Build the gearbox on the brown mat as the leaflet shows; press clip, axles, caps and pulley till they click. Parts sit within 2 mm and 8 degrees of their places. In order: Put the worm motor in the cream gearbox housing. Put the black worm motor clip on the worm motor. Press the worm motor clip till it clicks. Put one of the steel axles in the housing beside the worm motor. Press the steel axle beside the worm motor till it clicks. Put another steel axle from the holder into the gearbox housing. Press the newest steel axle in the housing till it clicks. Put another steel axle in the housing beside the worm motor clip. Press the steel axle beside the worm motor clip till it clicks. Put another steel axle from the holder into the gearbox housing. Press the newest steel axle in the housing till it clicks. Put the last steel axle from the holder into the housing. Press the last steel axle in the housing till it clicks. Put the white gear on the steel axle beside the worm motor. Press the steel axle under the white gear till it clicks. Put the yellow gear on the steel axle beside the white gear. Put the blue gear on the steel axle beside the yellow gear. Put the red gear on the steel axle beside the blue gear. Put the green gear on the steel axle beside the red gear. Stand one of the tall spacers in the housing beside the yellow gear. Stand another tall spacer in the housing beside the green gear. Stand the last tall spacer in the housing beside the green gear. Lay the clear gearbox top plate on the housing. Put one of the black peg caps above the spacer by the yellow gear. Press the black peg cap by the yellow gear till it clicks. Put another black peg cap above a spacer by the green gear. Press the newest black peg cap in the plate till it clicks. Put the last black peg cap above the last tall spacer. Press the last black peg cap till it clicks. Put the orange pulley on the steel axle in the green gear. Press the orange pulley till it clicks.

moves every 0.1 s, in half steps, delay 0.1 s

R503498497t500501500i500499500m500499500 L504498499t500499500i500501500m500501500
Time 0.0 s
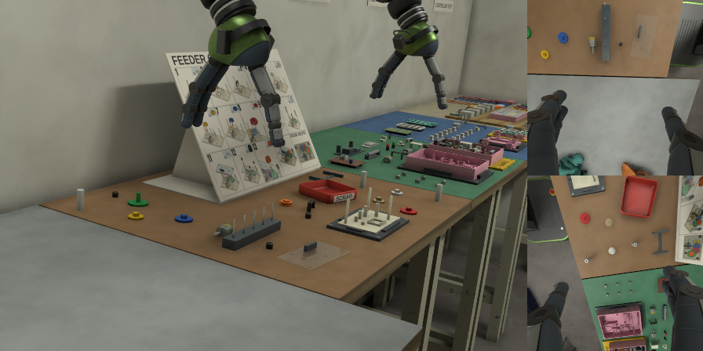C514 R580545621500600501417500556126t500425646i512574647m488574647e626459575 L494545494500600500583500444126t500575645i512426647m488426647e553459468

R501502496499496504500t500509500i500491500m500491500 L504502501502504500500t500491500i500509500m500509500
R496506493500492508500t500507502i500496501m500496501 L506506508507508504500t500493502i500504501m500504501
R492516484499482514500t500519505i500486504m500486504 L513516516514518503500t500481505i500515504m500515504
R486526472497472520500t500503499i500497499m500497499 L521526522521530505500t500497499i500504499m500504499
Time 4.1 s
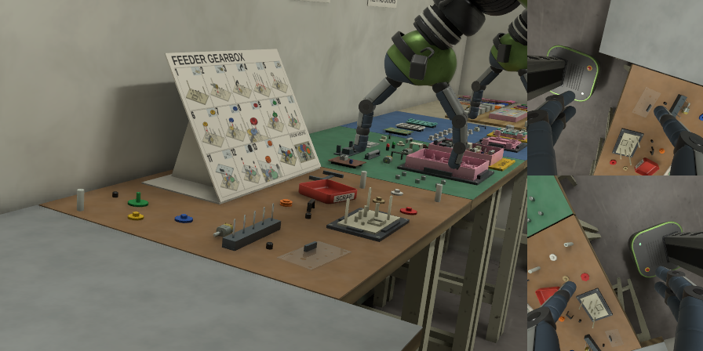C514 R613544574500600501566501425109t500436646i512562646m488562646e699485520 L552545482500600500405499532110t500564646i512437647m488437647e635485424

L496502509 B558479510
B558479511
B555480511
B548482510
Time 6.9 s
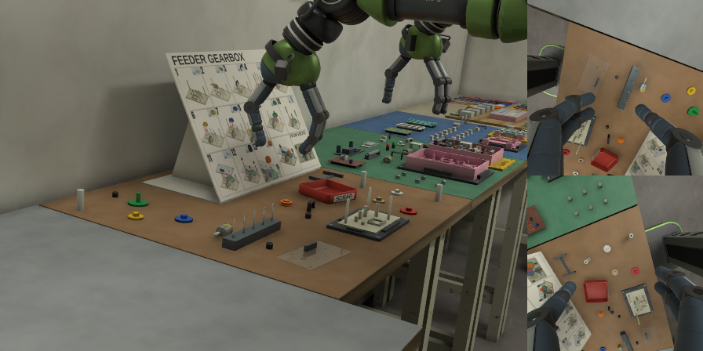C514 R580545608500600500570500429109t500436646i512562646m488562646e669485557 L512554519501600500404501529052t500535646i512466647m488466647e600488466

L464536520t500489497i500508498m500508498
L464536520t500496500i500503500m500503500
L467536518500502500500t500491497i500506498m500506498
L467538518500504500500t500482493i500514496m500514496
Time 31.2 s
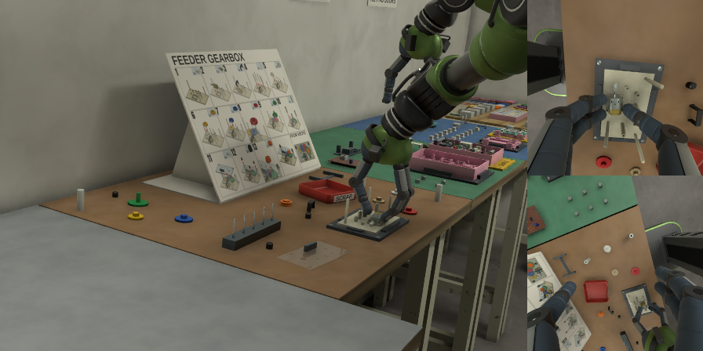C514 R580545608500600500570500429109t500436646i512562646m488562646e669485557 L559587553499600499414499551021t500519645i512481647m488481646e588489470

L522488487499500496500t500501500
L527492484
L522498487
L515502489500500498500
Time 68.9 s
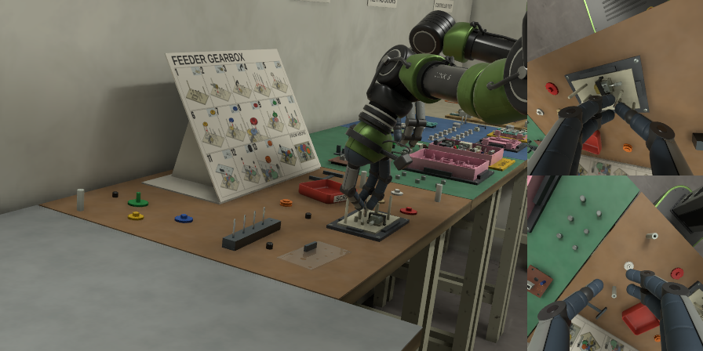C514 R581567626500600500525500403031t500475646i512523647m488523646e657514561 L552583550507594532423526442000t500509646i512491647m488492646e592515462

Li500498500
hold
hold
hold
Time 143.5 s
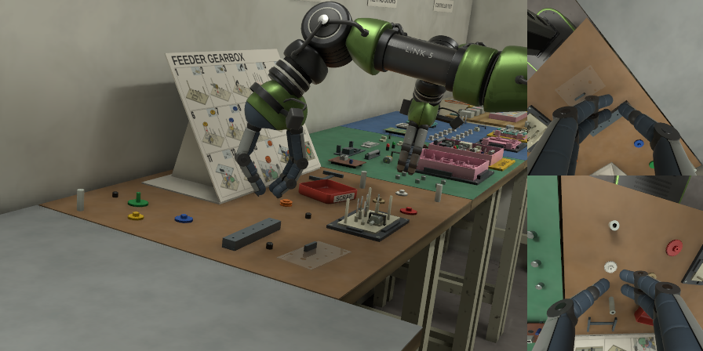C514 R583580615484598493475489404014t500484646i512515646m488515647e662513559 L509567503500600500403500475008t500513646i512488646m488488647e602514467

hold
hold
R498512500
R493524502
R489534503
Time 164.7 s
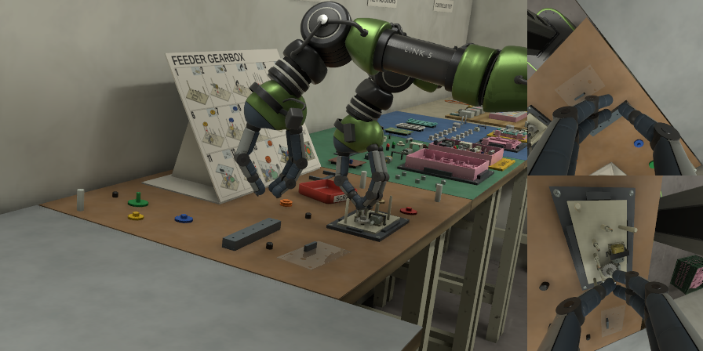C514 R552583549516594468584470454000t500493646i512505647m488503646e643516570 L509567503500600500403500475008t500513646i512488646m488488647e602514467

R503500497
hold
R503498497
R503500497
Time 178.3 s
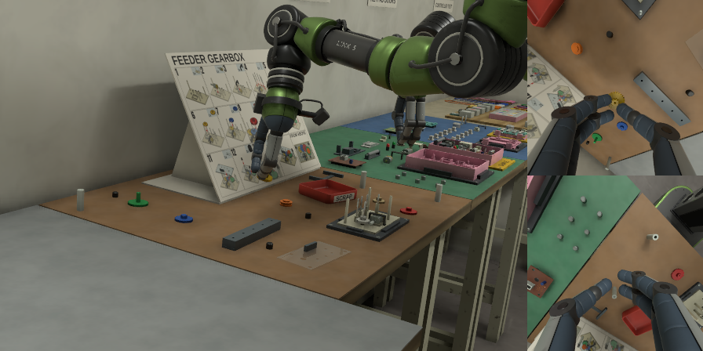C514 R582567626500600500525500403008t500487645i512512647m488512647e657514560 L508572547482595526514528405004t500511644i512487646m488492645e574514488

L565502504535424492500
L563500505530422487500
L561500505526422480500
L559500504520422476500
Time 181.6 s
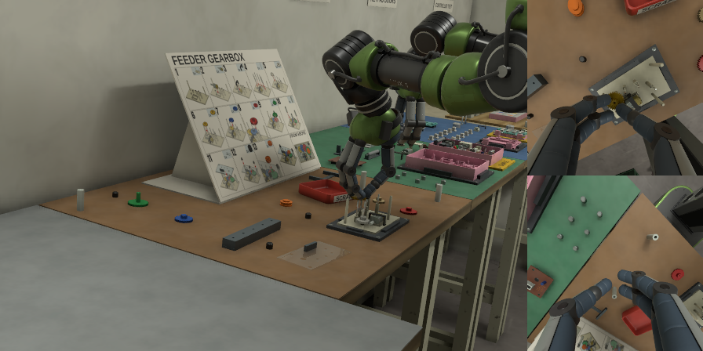C514 R582567626500600500525500403008t500487645i512512647m488512647e657514561 L551579552493600500593507535004t500510644i512486646m488492645e587516475

L501488496
hold
hold
hold
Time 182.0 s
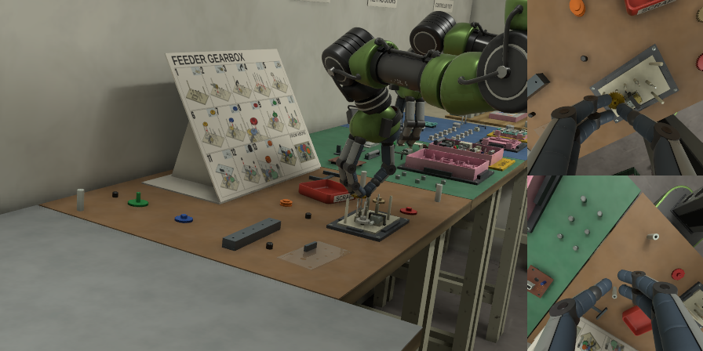C514 R581567626500600500525500403008t500487645i512512647m488512647e657514561 L551578552493600500593507535004t500510644i512487647m488492645e587516474

hold
hold
L500498502498500500500
L500500502
L500502502
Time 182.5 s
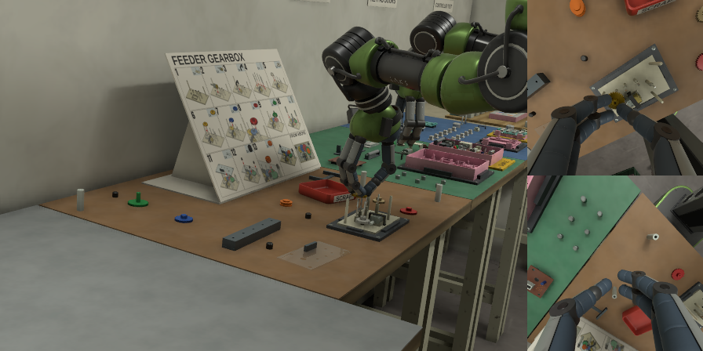C514 R581567626500600500525500403008t500487645i512512647m488512647e657514561 L551578552493600499593507535004t500510644i512487647m488492645e587516475

L500504498
L501506496
L503506495
L503506497
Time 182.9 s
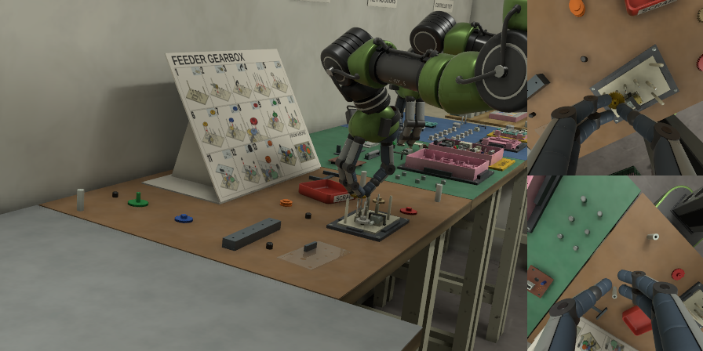C514 R581567626500600500525500403008t500487645i512512647m488512647e657514561 L551578552493600499593507535004t500510644i512487647m488492645e587516475

L502504499
hold
L500500500500500500500
hold
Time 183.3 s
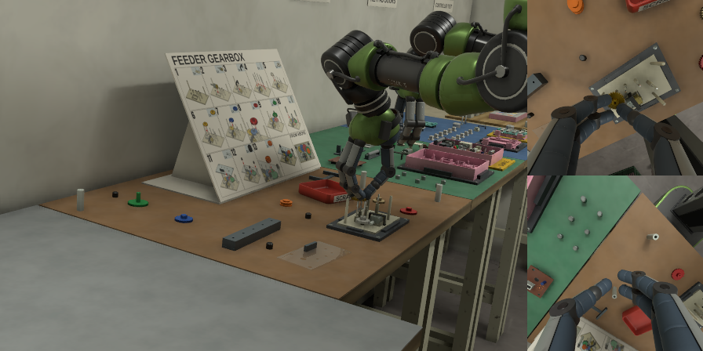C514 R581567626500600500525500403008t500487645i512512647m488512647e657514561 L551579552493600498593507535004t500510644i512487647m488492645e587516475

hold
hold
L502506499
L502516499
L500522498
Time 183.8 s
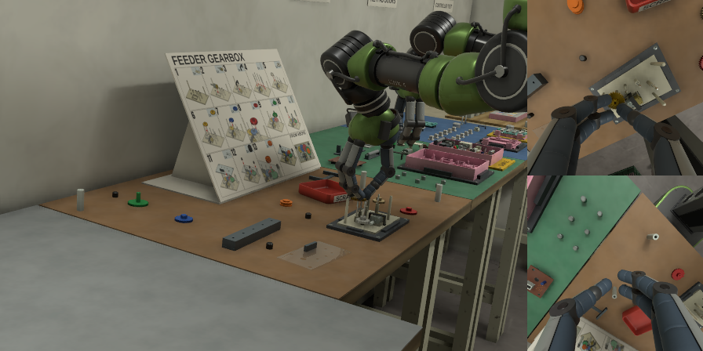C514 R581567626500600500525500403008t500487645i512512647m488512647e657514561 L551579552493600498593507535004t500510644i512487647m488492645e587516475

L500524498
L500518498
L502514499
hold
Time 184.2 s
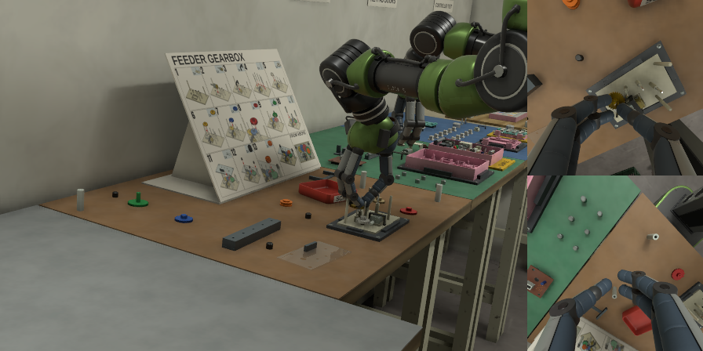C514 R581567626500600500525500403008t500487645i512512647m488512647e657514561 L551583552493600498593507535004t500511644i512487646m488492645e586516476

hold
hold
hold
Lm500499501
Lt500501500i500502499m500497501
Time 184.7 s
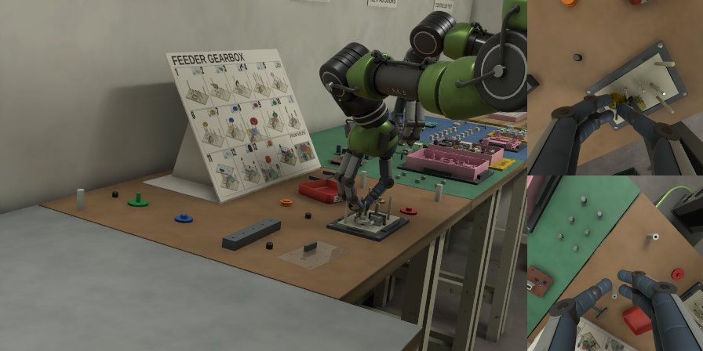C514 R581567626500600500525500403008t500487645i512512647m488512647e657514561 L551584552493600498593507535004t500511644i512487647m488492645e586516476

L500496498t500504501i500500499m500495501
L500490498t500505501i500499500m500495501
L500480498m500496501
L502472499t500502501
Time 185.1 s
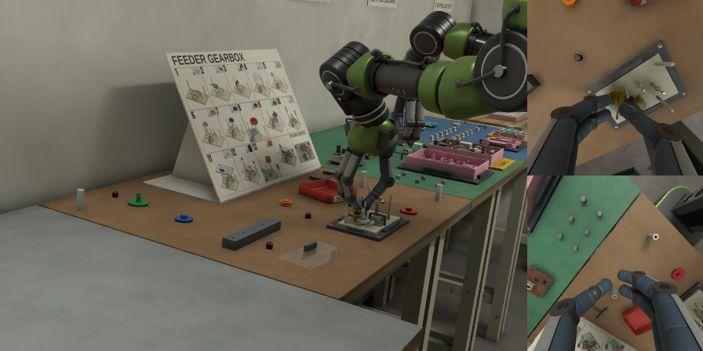C514 R581567626500600500525500403008t500487645i512512647m488512647e657514561 L551583552493600498593507535010t500514645i512487646m488487646e587516476

L502466499
L502462500
L500468498
L500478500
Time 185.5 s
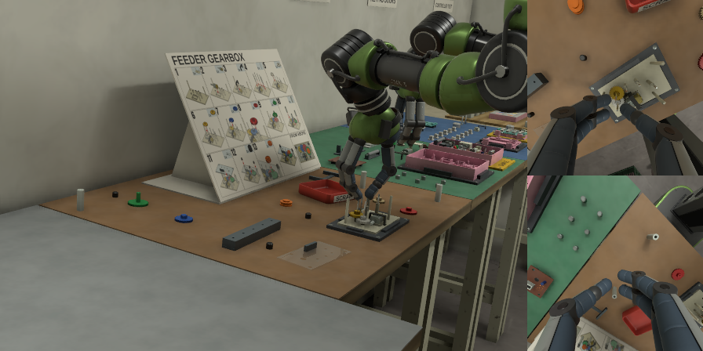C514 R581567626500600500525500403008t500487645i512512647m488512647e657514561 L551578552493600499593507535012t500515646i512486646m488486647e587516475

hold
hold
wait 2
L493490496500504500500t500503500i500497500m500497500
L481480495500508500500
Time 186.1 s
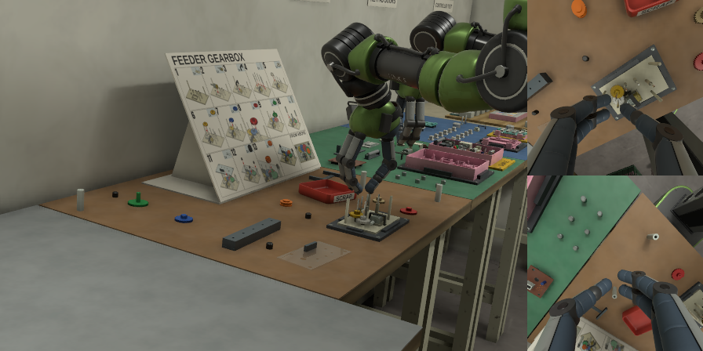C514 R581567626500600500525500403008t500487645i512512647m488512647e657514561 L551576552493600498593507535012t500515646i512486646m488486647e587516475

L467476494500522500500
L454480493501538502500
L439488489511550513500
L427490486523558524500
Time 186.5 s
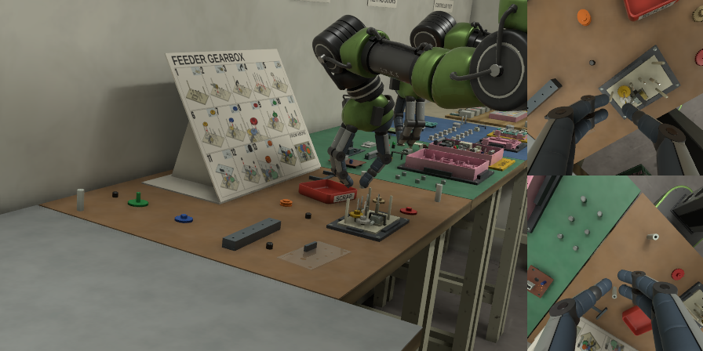C514 R581567626500600500525500403008t500487645i512512647m488512647e657514561 L546573551493600499597507525018t500518646i512483646m488483647e585516478

L422496483527564533500
L422498481523570541500
L424500483514576543500
L427502486504578540500
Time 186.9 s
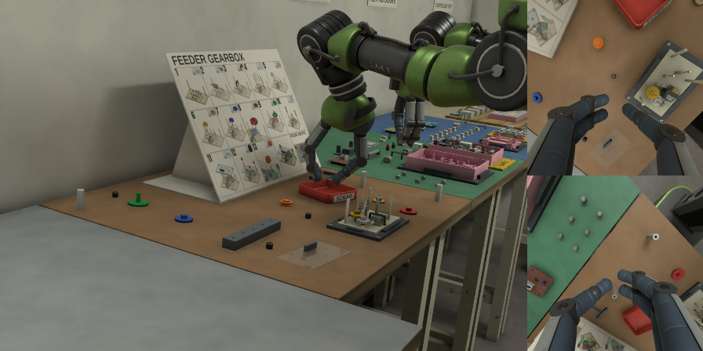C514 R581567626500600500525500403008t500487645i512512647m488512647e657514560 L533572549480596517597522492018t500518646i512483646m488483647e585516477

L431504489495580536500
L433504489488580532500
L434504492483582529500
L436504490478582523500
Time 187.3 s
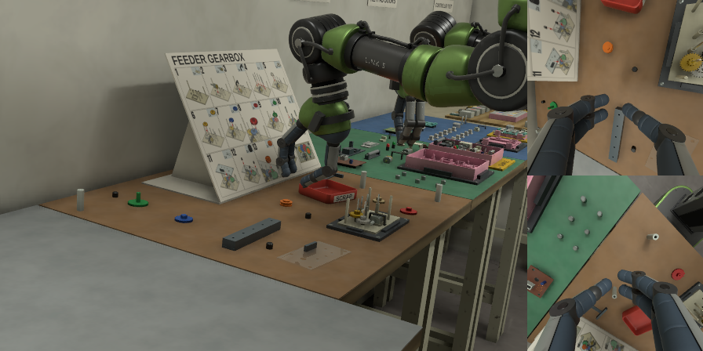C514 R581567626500600500525500403008t500487645i512512647m488512647e657514561 L521573547470591530577541451018t500518646i512483646m488483647e584516478

L434504492471582516500
L432506491465580508500
L428506492461578499500
L426508492457574489500
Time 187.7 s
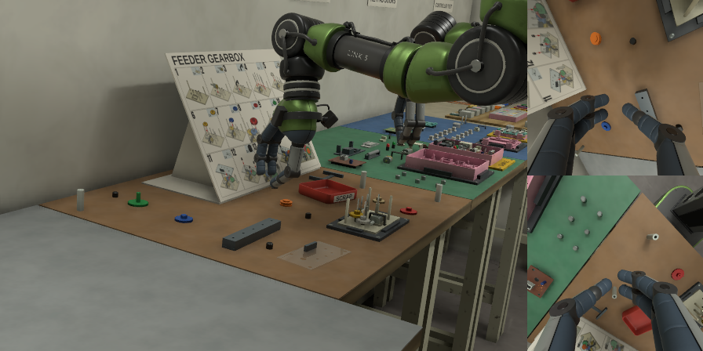C514 R581567626500600500525500403008t500487645i512512647m488512647e657514561 L509574546475592529540537417018t500518646i512483646m488483647e578515484

L419510492454570478500
L415510493454564470500
L414512491463568476500
L416512489478576488500
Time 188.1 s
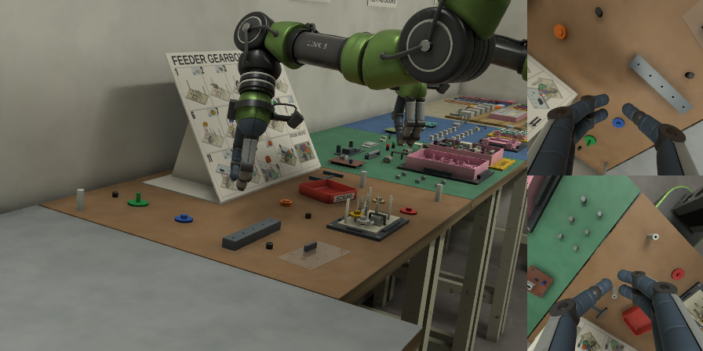C514 R581567626500600500525500403008t500487645i512512647m488512647e657514560 L496576544494599512504512401018t500518646i512483646m488483647e562510497

L423516487490580498500
L429514486498576501500
L443514490500564502500
L455514491501550502500
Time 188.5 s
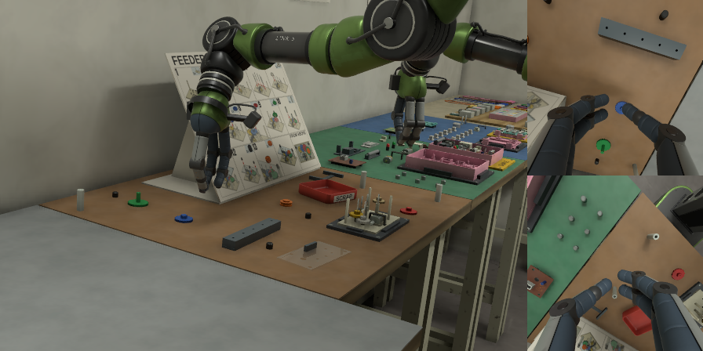C514 R581567626500600500525500403008t500487645i512512647m488512647e657514560 L482579542503600502461503408018t500518646i512483646m488483647e553505503

L470510497501536502500
L480508497501524502500
hold
L497502497500506502500
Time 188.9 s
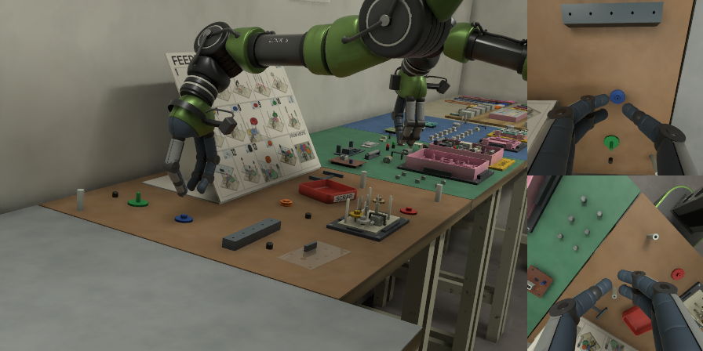C514 R581567626500600500525500403008t500487645i512512647m488512647e657514560 L476581541503600501440503420018t500518646i512483646m488483647e551504503

hold
hold
hold
L502496500
hold
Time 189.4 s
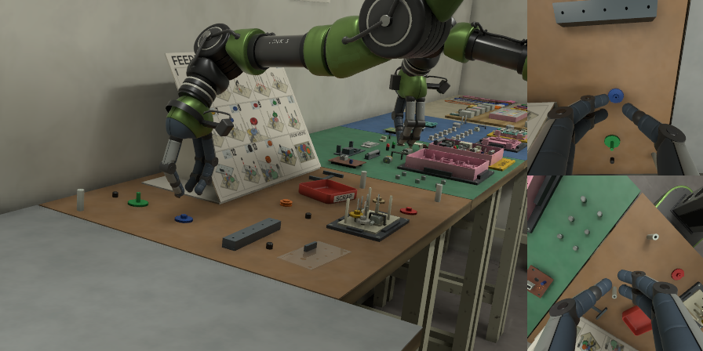C514 R581567626500600500525500403008t500487645i512512647m488512647e657514560 L475581541502600501438502422018t500518646i512483646m488483647e551504503

Re498514501 Le500514498
Re497524503 Le503524497
Re495534503 Le503536497
R500496498e495538503 Le503538497
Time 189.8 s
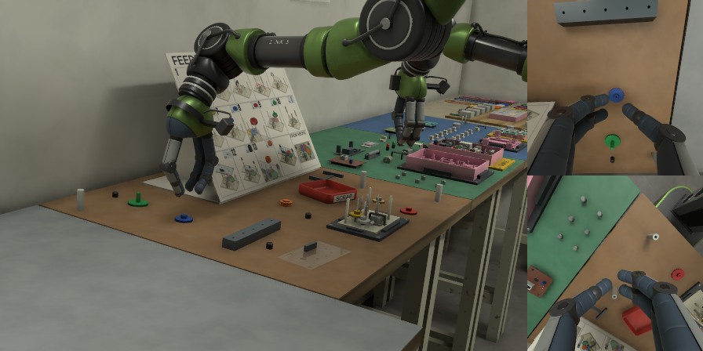C514 R581567626500600500525500403008t500487645i512512647m488512647e657515560 L475581541502600501438502422018t500518646i512483646m488483647e552506503

Re493542504 Le503544497
Re493548504 Le503548497
Re490552506 Le503552497
Re490554508 Le502554499
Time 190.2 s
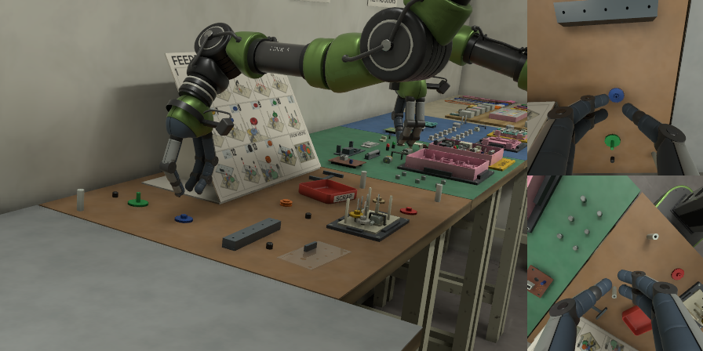C514 R581567626500600500525500403008t500487645i512512647m488512647e657522561 L475581541502600501438502422018t500518646i512483646m488483647e553513502

Re488556507 Le500554498
Re485556509 Le498554500
R502498500e485558511 Le498552501
Re483556512 Le496550501
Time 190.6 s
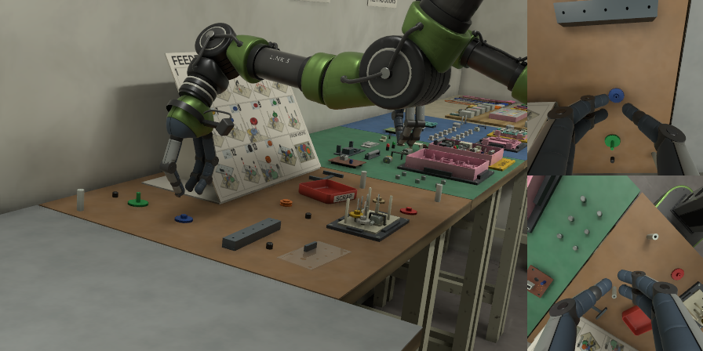C514 R581567626500600500525500403008t500487645i512512647m488512647e656531562 L475581541502600501438502422018t500518646i512483646m488483647e553523501

Re483552512 Le495546503
Re485546511 Le495542503
R500500498e485540511 Le495536503
Re487534509 L500500498e495528503
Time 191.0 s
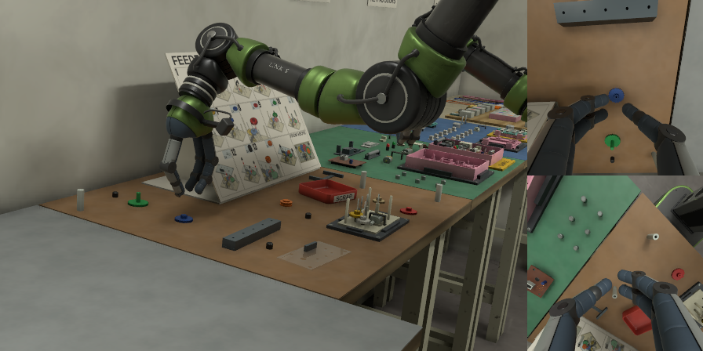C514 R581567626500600500525500403008t500487645i512512647m488512647e653540563 L475581541502600501438502422018t500518646i512483646m488483647e553531501

Le495522503
hold
hold
hold
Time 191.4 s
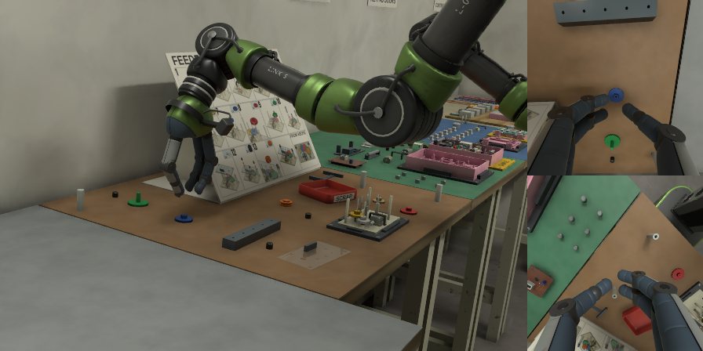C514 R581567626500600500525500403008t500487645i512512647m488512647e652545564 L475581541502600501438502422018t500518646i512483646m488483647e553535502

hold
L500512502
L495524505
L492536506
L492538506
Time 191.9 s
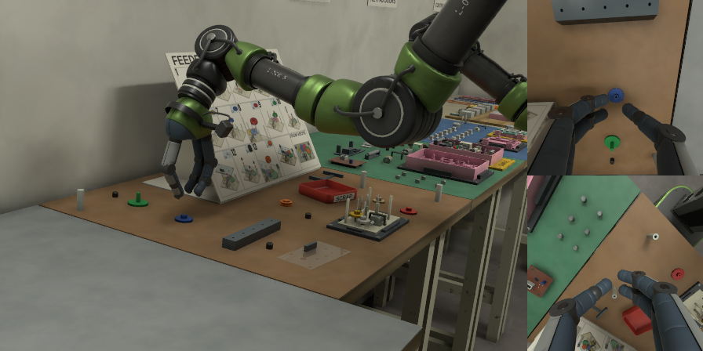C514 R581567626500600500525500403008t500487645i512512647m488512647e652545564 L475582542502600501438502422018t500518646i512483646m488483647e552535502

L495538505
L498534501
L500530500
L500524498
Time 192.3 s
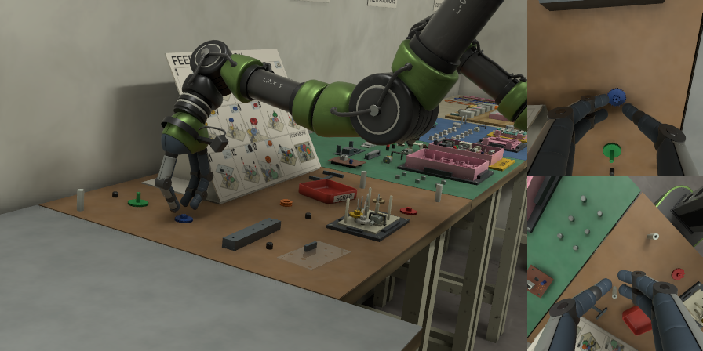C514 R581567626500600500525500403008t500487645i512512647m488512647e652545564 L473589543502600501438502422018t500518646i512483646m488483647e551534503

L500516498
hold
hold
hold
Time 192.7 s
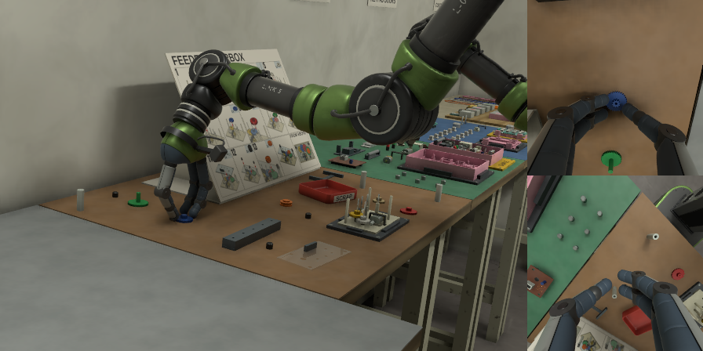C514 R581567626500600500525500403008t500487645i512512647m488512647e652545564 L473592543502600501438502422018t500518646i512483646m488483647e551534503

Lt500495500i500504500m500504500
Lm500505500
Lt500499500i500499500m500501500
Lt500496498i500503499m500503499
Lt500495497i500505498m500504498
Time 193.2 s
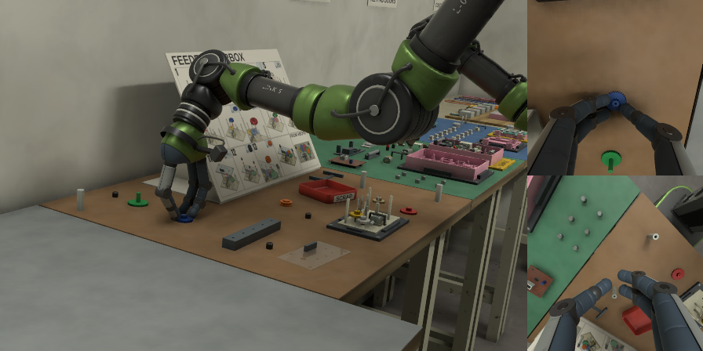C514 R581567626500600500525500403008t500487645i512512647m488512647e652545564 L473592543502600501438502422012t500515646i512485647m488487647e551534503

L502494500t500494498
L502488500
L502478500i500505499
L500470498
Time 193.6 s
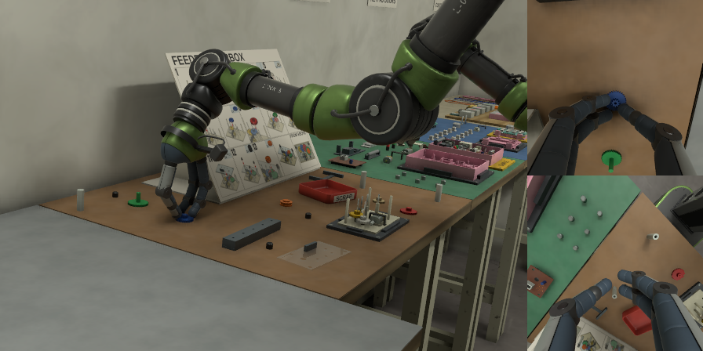C514 R581567626500600500525500403008t500487645i512512647m488512647e652545564 L473592543502600501438502422008t500513644i512485646m488490645e551534503

L500466498
L500466498
hold
hold
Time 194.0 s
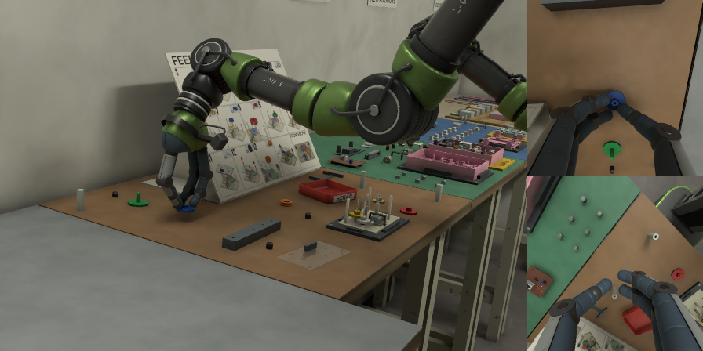C514 R581567626500600500525500403008t500487645i512512647m488512647e652545564 L473587543502600501438502422008t500512644i512485647m488490645e551534503

L502496499
hold
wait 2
L512488501500502500500
L524476504500508500500
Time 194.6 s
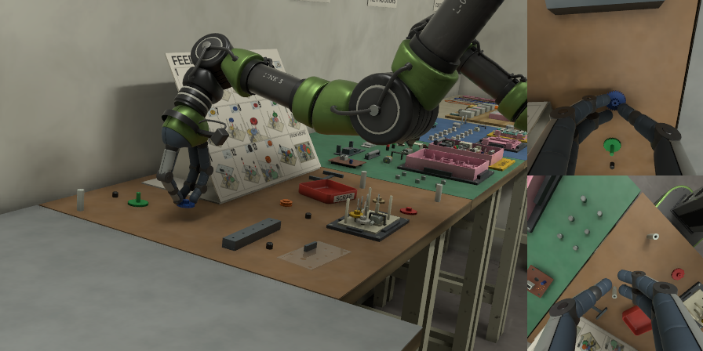C514 R581567626500600500525500403008t500487645i512512647m488512647e652545564 L473585543502600501438502422008t500512644i512485647m488490645e551534503

L546468507500522500500
L565470512502536500500
L589474516502552499500
L606476520502564499500
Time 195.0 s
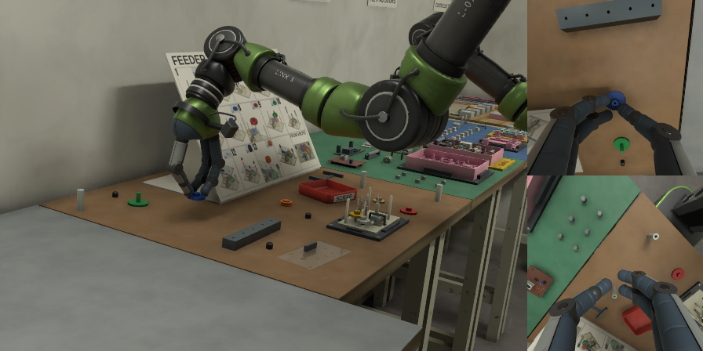C514 R581567626500600500525500403008t500487645i512512647m488512647e652545564 L479581544502600501430502428008t500512644i512485647m488490645e556537501

L622480522500574498500
L630482524500578498500
L632486525500580498500
L632488525500580498500
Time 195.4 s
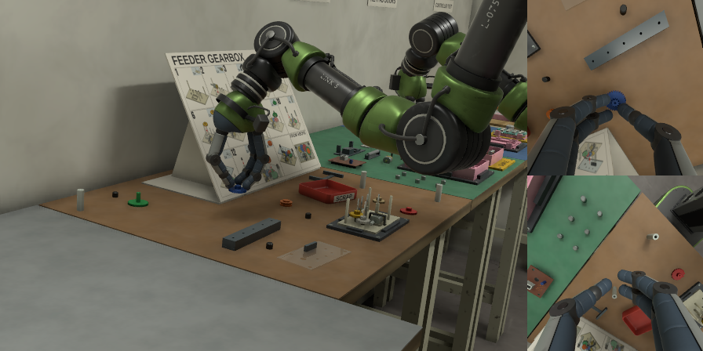C514 R581567626500600500525500403008t500487645i512512647m488512647e652545564 L498578548503600500408503461008t500512644i512485647m488490645e570543493

L632490525500582498500
L634492525500580498500
L634494525500580498500
L632498525501580496500
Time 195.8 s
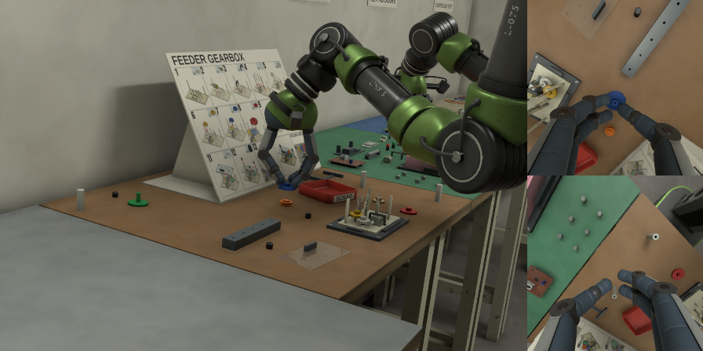C514 R581567626500600500525500403008t500487645i512512647m488512647e652545564 L520576552503600499400503508008t500512644i512485647m488490645e582545483

L626500523501576496500
L616502521501570496500
L597504518500558498500
L577506513500546498500
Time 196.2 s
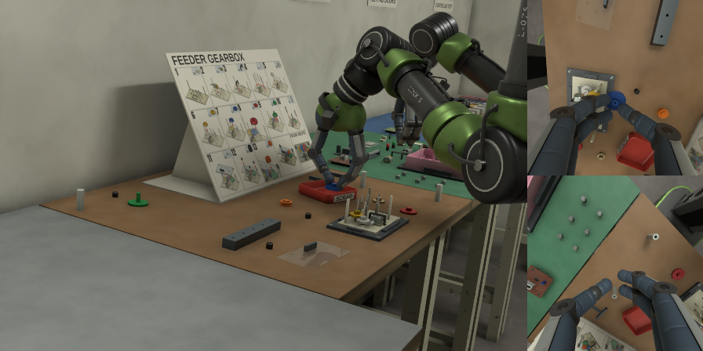C514 R581567626500600500525500403008t500487645i512512647m488512647e651545564 L542576557503600497414505550008t500512644i512485647m488490645e587546474

L553508509500532498500
L536508505500522498500
L520506503
hold
